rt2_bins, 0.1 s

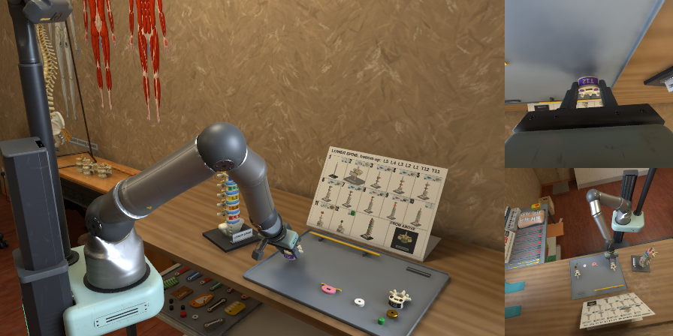R 543 -58 47, 58 23 -78, -37 93 -1, 38. Base. Camera -198 -1058 754, 49 81 -33, 85 -52 -1

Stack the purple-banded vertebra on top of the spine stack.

0 127 132 142 128 128 136 184 128 128 128
